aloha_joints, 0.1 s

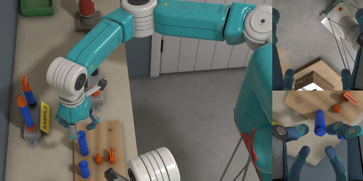R joints 68 49 -52 87 -100 101 157, 517 -258 1002, -1 -1 -100, 34 94 -1, 40, tips 0 -27 123, 26 0 123, 0 26 123, -27 0 123. L joints 97 37 -69 98 -78 95 -9, 415 61 1108, 0 0 -100, 0 -100 0, 126, tips 0 73 123, 73 0 123, 0 -73 123, -73 0 123. Torso joints 486. Base. Camera 517 348 1965, -14 -57 -81, -97 25 0
[1.692, 0.649, -1.203, 1.705, -1.359, 1.660, -0.149, 1.00, 0.000, 0.073, 0.123, 0.073, 0.000, 0.123, 0.000, -0.073, 0.123, -0.073, 0.000, 0.123, 1.180, 0.862, -0.910, 1.511, -1.743, 1.757, 2.740, 0.31, 0.000, -0.027, 0.123, 0.026, 0.000, 0.123, 0.000, 0.026, 0.123, -0.027, 0.000, 0.123, 0.486, 0.000, 0.000, 0.000]

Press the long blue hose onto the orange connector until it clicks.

[1.692, 0.649, -1.202, 1.705, -1.358, 1.659, -0.149, 1.00, 0.000, 0.073, 0.123, 0.073, 0.000, 0.123, 0.000, -0.073, 0.123, -0.073, 0.000, 0.123, 1.180, 0.855, -0.910, 1.514, -1.749, 1.747, 2.741, 0.31, 0.000, -0.027, 0.123, 0.027, 0.000, 0.123, 0.000, 0.026, 0.123, -0.027, 0.000, 0.123, 0.486, 0.000, 0.000, 0.000]
